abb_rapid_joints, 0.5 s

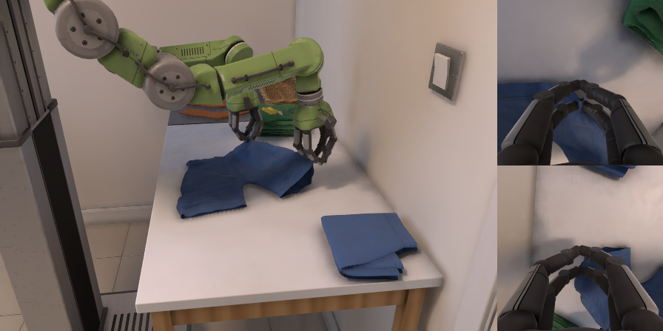R joints -15 14 23 63 146 106 -37, 590 -57 883, 19 5 -98, -93 -31 -20, 0, tips 18 -5 147, 18 4 147, -18 9 145, -18 -7 145. L joints -2 -26 50 71 144 107 -18, 443 195 843, 11 3 -99, 96 25 12, 0, tips 19 4 147, 18 -5 147, -18 -8 145, -18 9 146. Torso joints 807. Base. Camera 308 -971 1336, 11 89 -45, 99 -12 -1
T_ROB_R: MoveAbsJ [-15.4,14.1,22.6,62.7,146.2,106.4,-36.6], vmax, fine, tool0;
T_ROB_R: g_MoveTo 0.0;
T_ROB_R: Set_thumb [18.3,-4.8,146.6];
T_ROB_R: Set_index [18.4,4.2,146.8];
T_ROB_R: Set_middle [-18.4,9.1,144.6];
T_ROB_R: Set_ring [-18.4,-6.6,144.9];
T_ROB_L: MoveAbsJ [-1.9,-26.3,49.8,71.4,143.8,107.2,-18.0], vmax, fine, tool0;
T_ROB_L: g_MoveTo 0.0;
T_ROB_L: Set_thumb [18.6,4.2,146.9];
T_ROB_L: Set_index [18.4,-4.8,147.0];
T_ROB_L: Set_middle [-18.4,-8.2,144.8];
T_ROB_L: Set_ring [-18.4,8.8,145.8];
Set_torso [807.1];
Set_base [0.0,0.0,0.0];

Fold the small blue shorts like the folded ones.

T_ROB_R: MoveAbsJ [-15.7,2.9,30.1,74.3,141.1,115.0,-38.3], vmax, fine, tool0;
T_ROB_R: Set_thumb [18.3,24.9,126.4];
T_ROB_R: Set_index [18.4,-36.4,115.2];
T_ROB_R: Set_middle [-18.4,-27.5,119.9];
T_ROB_R: Set_ring [-18.4,30.2,119.1];
T_ROB_L: MoveAbsJ [-3.8,-33.3,51.5,79.0,142.9,106.4,-15.6], vmax, fine, tool0;
T_ROB_L: Set_thumb [18.5,-25.7,126.9];
T_ROB_L: Set_index [18.4,36.4,115.2];
T_ROB_L: Set_middle [-18.4,28.5,119.9];
T_ROB_L: Set_ring [-18.4,-30.2,118.6];
